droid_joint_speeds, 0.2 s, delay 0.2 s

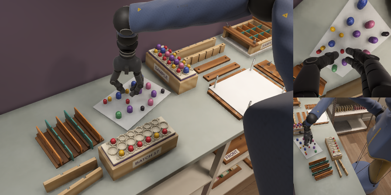R joints 117 1 -123 81 -62 32 -88, 832 123 78, -1 0 -100, -21 -98 0, 18, tips 0 -21 176, 15 19 178, -15 20 178. Torso joints 593. Camera -24 235 866, 70 -16 -69, -18 -98 4

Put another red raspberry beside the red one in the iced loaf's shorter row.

[0.00, 0.00, 0.00, 0.00, 0.00, 0.00, 0.00, 0.88, 0.000, 0.000, 0.000, 0.000, 0.000, 0.000, 0.000, 0.000, 0.000, 0.000]
